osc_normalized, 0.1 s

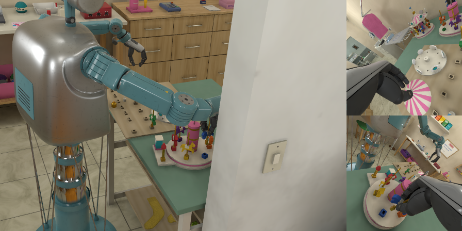R 467 -364 161, 0 1 -100, -8 100 1, 7, tips 16 35 125, 20 58 125, 3 56 126. L 527 270 219, 4 0 -100, -81 58 -3, 18, tips 15 -30 124, 21 -63 125, 4 -63 125. Base. Camera -609 -1416 1084, 56 67 -50, 79 -61 7

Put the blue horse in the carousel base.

[-0.001, -0.001, -0.070, -0.007, 0.001, 0.003, 1.00, 0.000, 0.000, 0.000, 0.000, 0.000, 0.000, 0.000, 0.000, 0.000, 0.000, 0.000, 0.000, 0.000, 0.000, 0.000, 0.62, 0.000, 0.000, 0.000, 0.000, 0.000, 0.000, 0.000, 0.000, 0.000, 0.000, 0.000, 0.000]
